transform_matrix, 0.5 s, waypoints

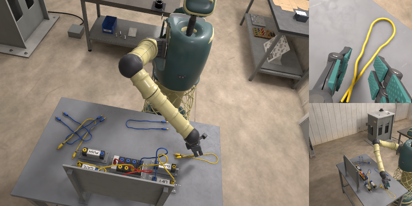R 678 122 78, -12 39 -91, 96 28 -1, 43. Base. Camera 1301 -244 1299, -61 5 -79, -6 99 11
matrix: -0.250 0.961 -0.119 0.678 0.877 0.277 0.391 0.122 0.409 -0.007 -0.912 0.078; gripper: 0.043
base: 0.000 0.000 0.000

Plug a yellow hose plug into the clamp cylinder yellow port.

matrix: -0.122 0.990 -0.077 0.673 0.856 0.144 0.496 0.150 0.502 -0.005 -0.865 0.073; gripper: 0.042
base: 0.000 0.000 -0.001
